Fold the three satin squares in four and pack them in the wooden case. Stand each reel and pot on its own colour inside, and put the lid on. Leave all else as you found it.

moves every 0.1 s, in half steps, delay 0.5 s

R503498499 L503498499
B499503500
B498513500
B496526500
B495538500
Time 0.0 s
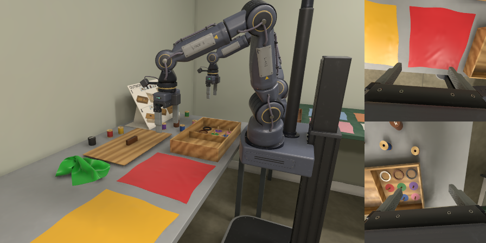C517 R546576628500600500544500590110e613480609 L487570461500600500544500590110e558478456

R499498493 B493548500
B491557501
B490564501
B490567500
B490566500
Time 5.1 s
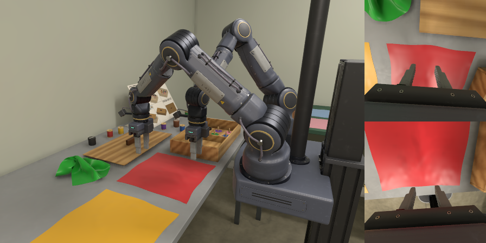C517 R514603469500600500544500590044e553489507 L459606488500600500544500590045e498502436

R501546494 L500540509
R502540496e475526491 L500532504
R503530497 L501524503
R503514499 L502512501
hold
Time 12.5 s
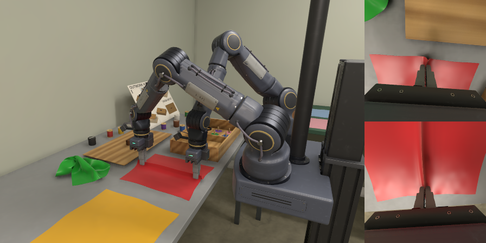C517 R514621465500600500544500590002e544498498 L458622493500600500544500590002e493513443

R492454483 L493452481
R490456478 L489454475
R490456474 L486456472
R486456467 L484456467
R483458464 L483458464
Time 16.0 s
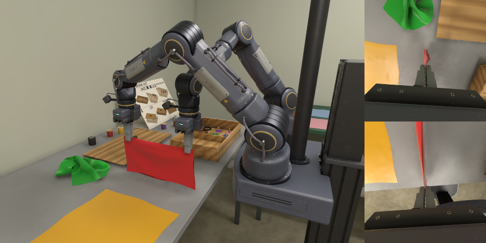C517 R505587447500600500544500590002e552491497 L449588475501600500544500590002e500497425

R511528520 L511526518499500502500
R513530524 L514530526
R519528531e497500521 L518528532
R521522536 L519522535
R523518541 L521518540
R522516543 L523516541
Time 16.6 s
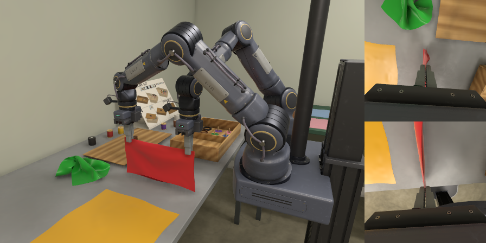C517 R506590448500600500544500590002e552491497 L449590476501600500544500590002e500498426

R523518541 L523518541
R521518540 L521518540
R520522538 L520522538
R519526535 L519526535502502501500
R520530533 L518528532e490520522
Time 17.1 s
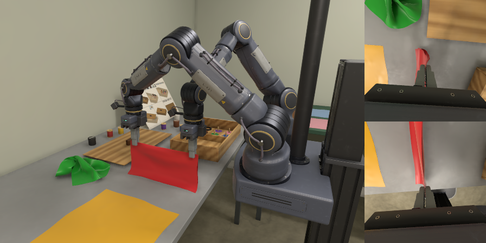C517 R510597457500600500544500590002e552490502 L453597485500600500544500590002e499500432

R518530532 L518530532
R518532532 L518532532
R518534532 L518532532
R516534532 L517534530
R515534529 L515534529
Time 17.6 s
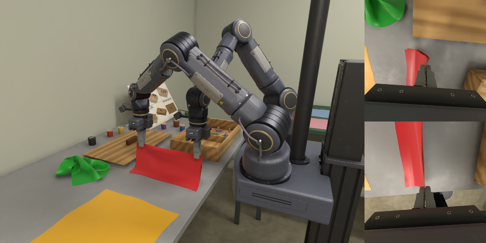C517 R515603467500600500544500590002e554489506 L458603494500600500545500590002e498503439

R516534527 L515536529
R516536527 L516536527
R514536526 L514534526
R515536524 L515536524
R512530521 L511530518
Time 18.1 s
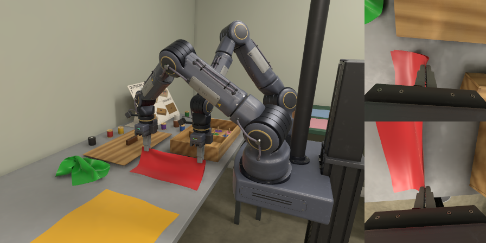C517 R519611475500600500544500590002e552490508 L462612503500600500545500589002e497508446

R509522513 L509520513
R506512507 L505510509
hold
hold
hold
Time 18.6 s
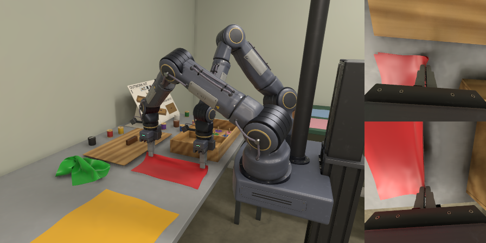C517 R522621482500600500544500590002e548493509 L466621509500600500545500589002e496515454

hold
hold
R501500498
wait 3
R502498501502500501518 L503498499500498500518
R503498503 L504498502498498499500
R507498508 L507498508
R509498513499498502500 L509498515
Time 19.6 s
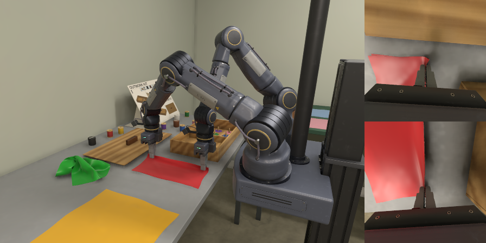C517 R523623483500600500544500590002e547494508 L466623511500600500545500589002e496517456

R511496520 L512496521
R513496524500500500500 L513496524
R513496524 L514496522
R511496518 L511496518
R508486512 L508484512
R504472506e519486526 L504472506
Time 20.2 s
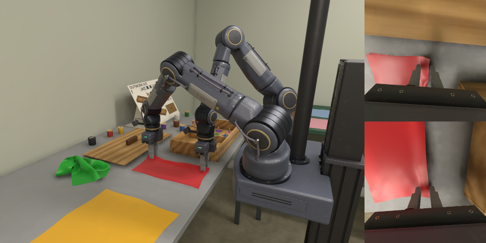C517 R524623485500600500544500590020e548494508 L467623512500600499544500590020e497518457

R504452502 L502452501
R504440500 L503440499
R503442499 L502440501
R503456499 L502454501
R500474500 L500472500
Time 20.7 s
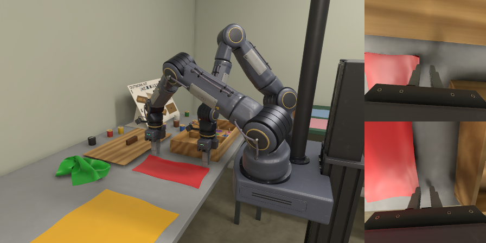C517 R526622490500600500544500590020e550492512 L470622518500600499544501590020e498518460

R501490498
hold
hold
hold
hold
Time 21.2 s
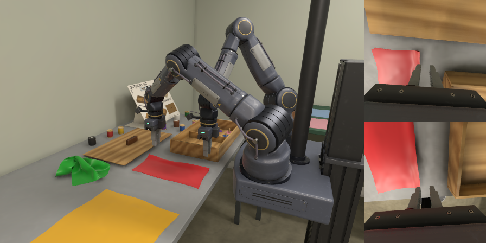C517 R526609490500600500544500590020e559485518 L470609518500600500544500590020e501511458

L503500497
hold
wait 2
R499498502499494502525 L498498486500506500525
R497496503499486502500 L491496472502514501500
R491496505501476503500 L486494454502524501500
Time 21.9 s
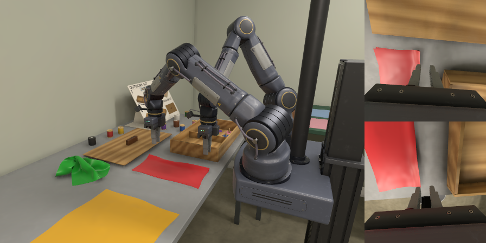C517 R526608490500600500544500590020e560485519 L470608518500600499544500590020e501511457

R487496505501470503500 L486494443503530503500e483484446
R486496507501466503500 L486496439503534503500e483484442
R486496507499466502500 L486496439504534502500
R486496507501466503500 L490494440502534501500
R484498506501466503500 L493496444502534501500
R484498506500466504500 L495496449501534503500
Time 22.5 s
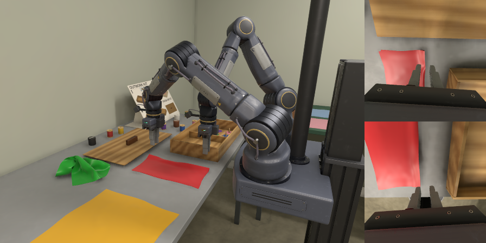C517 R525608491499600500535500594024e560485520 L468608513500600500552500585025e500509453

R483498508498468504500 L496498450501534503500
R483498508498466504500 L501498454501534503500
R481500509501466503500 L505498460502532501500
R481500507501468503500 L507498466502532501500
R481498509501468503500 L510498469504534502500
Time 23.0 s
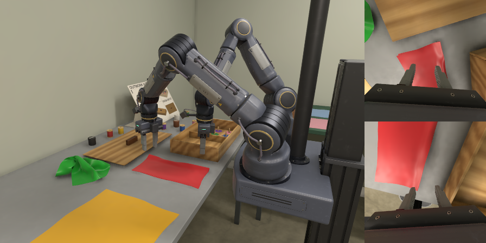C517 R521607492497600500505500600045e559487525 L465607497498600503575499566045e497504438

R481498509499466502500 L514500474504534502500
R479500508499466502500 L517500477502534501500
R475502506498466504500 L523502479500534500500
R473504505499466502500 L527504479500534500500
R467506505499466502500 L530504478502534501500
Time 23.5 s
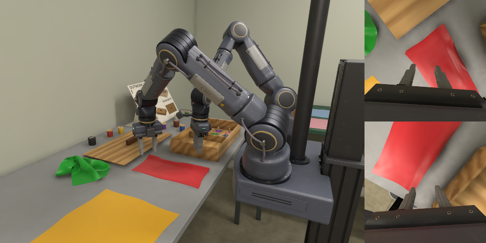C517 R516607494494600498475500597045e558489530 L465607486498600505591500540045e496502427

R465508504499468502500 L530508476503534499500
R466510502499468502500 L532510477503534499500
R467512500499466502500 L534512478502534501500
R468514499499466502500 L533514480502532501500
R470516499499466502500e476538520 L531514481500534500500
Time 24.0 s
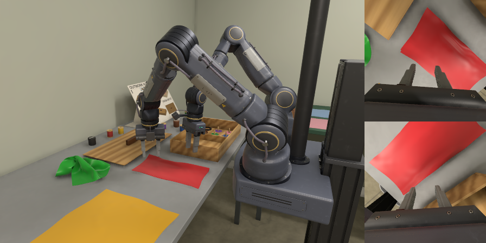C517 R509607496494600495447501585045e555493535 L469607480499600508599500510045e497501420

R472516498499466502500 L525516483500534500500
R478518499499468502500 L523518488501532498500
R484520497499476502500 L519520493501524498500
R488522497499484502500 L513522495502516501500
R493528497499492502500 L512528497
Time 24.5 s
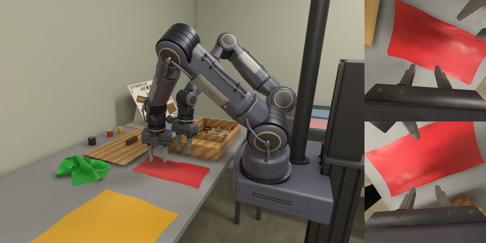C517 R500610497495600493424501565045e549501539 L477610475502600510598500480045e498500414

R495534498 L512534499500502500500
R496532498 L508532501
R498522499 L504524502
hold
R503502499
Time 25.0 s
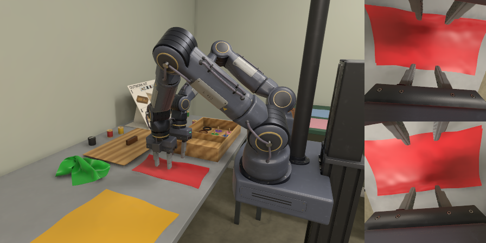C517 R494616496496599491411500545045e544509542 L482616472504599510590500457045e496502412

hold
hold
L503500499
R500502500 L502502501
R500504500 L502504501
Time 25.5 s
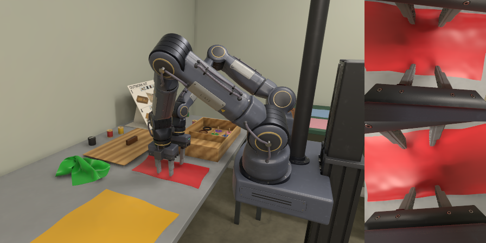C517 R493622496495599491410500544045e540513541 L483623472505599510590500456045e493506415

R502504501 L502504501
R503504499 L502504501
R503504499 L502504501
R503506499 L502504501
R502506501 L502504501
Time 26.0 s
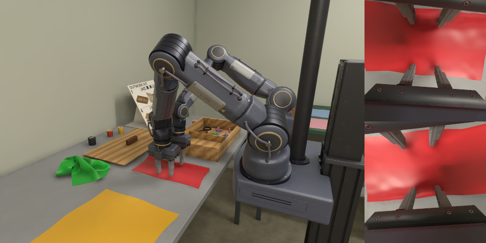C517 R493623496495599491410500544045e540513541 L483623472505599510590500456045e493506415

R503504499
R501504498 L502504501
R501504498 L503504499
R502504501
hold
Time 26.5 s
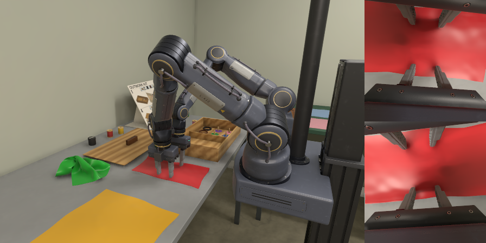C517 R493624496495599491410500544045e539514541 L483624472505599510590500456045e492507416

hold
R502504501500500500493 L503502499500500500493
hold
L503504499
R502504501500500500504 L503504499500500500493
L503502499500500500493
R502502501500500500493 L502502501500500500493
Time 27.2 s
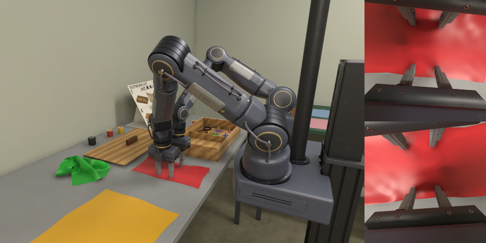C517 R493625495495599491410500544045e539514540 L483625472504599510590500456045e492507417

L502504501500502500493
R502504501 L503504499500502500493
R502504501500500500493 L503502499500500500493
L503502499500500500493
R502504501500500500493 L503504499500500500493
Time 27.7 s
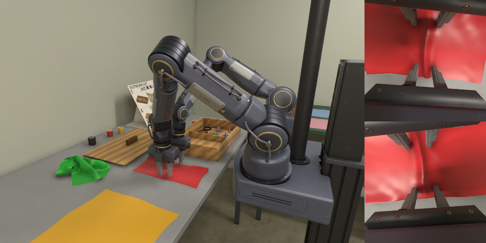C517 R493625495495599491410500544039e539514540 L483625472505599510590500457028e492507417

L503504499500500500494
R504504502500500500493
L503502499500500500497
R504504502500500500495
L503504499500500500497
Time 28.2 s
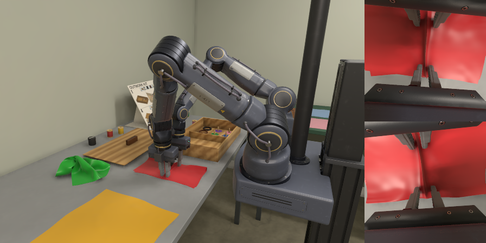C517 R493625495495599491410500544020e539514540 L483625472505599509590500456012e492507417

R503504499500502500497
hold
L503504499500500500504
hold
R502504501498500499497
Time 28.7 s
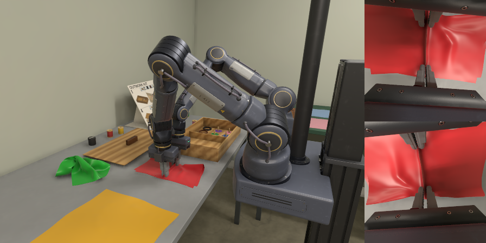C517 R493625495495599491410500544006e539514540 L483625472505599509590500456002e492507417

hold
hold
R502504501500500500504
hold
hold
hold
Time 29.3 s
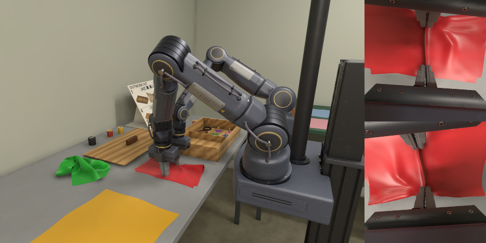C517 R493625495495599491410500544002e539514540 L483625472504599510590500456002e492507417

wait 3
R504504502500500500540 L502502501500500500540
R504504502500500500540 L504502502500500500540
R505504504500500500540 L503502503500500500540
R506504507500500500540 L505502504500500500540
R506504507500500500533 L505502504500500500540
R506504507 L506502505500500500527
R506504505
R506504505 L505502504
R506504505 L505502504
hold
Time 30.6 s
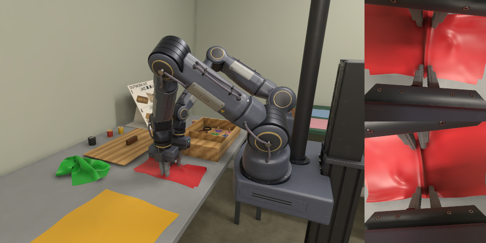C517 R493625496495599490410500544024e539514541 L483625473504599509590500456016e492507417

R505504504
L504502500
hold
hold
hold
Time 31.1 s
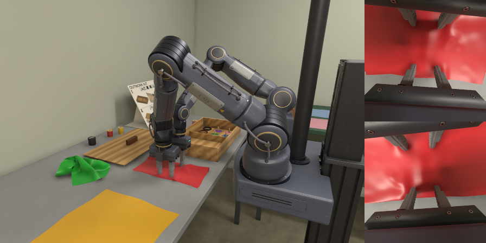C517 R494625497495599490410500544042e540514542 L484625474504599509590500456043e492507418

R504500502 L503498499
R504496502 L503494499
R502490501497500501500 L503488499503500499500
R502484501 L501484498503500497500
R503484503495500502500 L499486493506500496500
R504486506494500504500 L496488489508500497500
R506492507494500504500 L497492488508500497500
R506496505494500504500 L496494489505502498500
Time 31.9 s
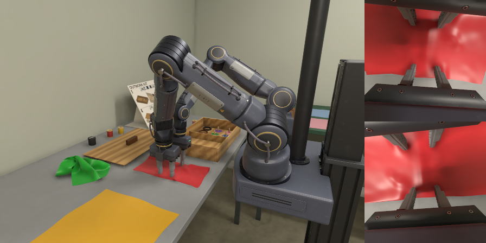C517 R494625497495599490410500544043e540514542 L484625474504599509590500456043e492507418

R503498503
hold
hold
hold
R505502502500500500497 L501502498503498497495
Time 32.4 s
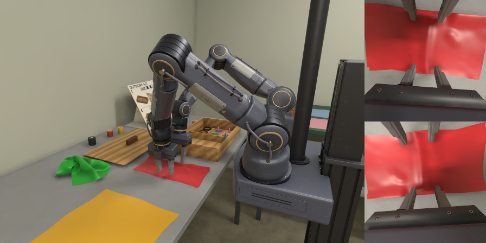C517 R495622498493599486410500544043e543512545 L483621472507599515590500456043e493506412

R507504508 L500504496506498496500
R508504510 L499504493508500497500
R509504509 L498504495508500497500
R509504509 L498504495506500496500
R507504508 L498504495506498496500
R506504507500502500500
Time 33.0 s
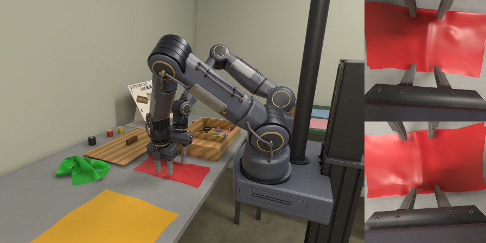C517 R495622499492598484410500544043e544512547 L483621472508598516590500456043e492507410

R504502502
hold
L502500501
hold
R503500499 L502502501
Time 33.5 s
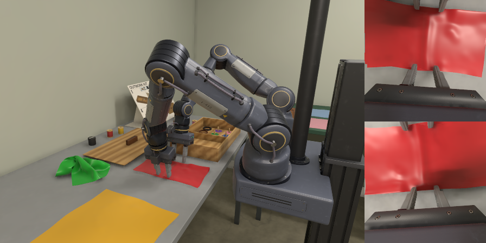C517 R497623501492598484410500544040e545512548 L482623470511597522590499456038e491510404

R503502499 L502502501
R501504498 L504504502
R500504500 L504504502
R500504500 L504504502
R502504501 L502504501
R503506499 L502504501
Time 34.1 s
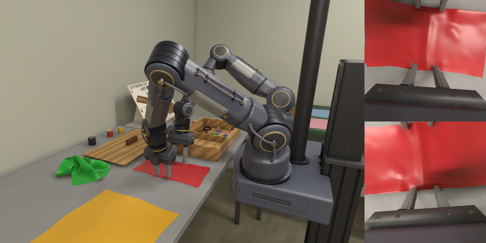C517 R497623502492598484411500545040e545512548 L482623470512597523590500457038e491510404

R503504499 L503504499
R501506498
L503504499
hold
hold
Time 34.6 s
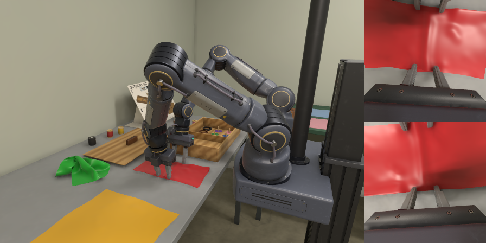C517 R497625501492598484411500545040e544513548 L482625470512597523590500457038e490511405

R501506498500500500493 L502504501500500500493
R501504498
L503504499
R503502499498500499504 L503504499501500498504
L503504499501500498493
R503504499500500500493 L503502499500500500500
L503504499500500500493
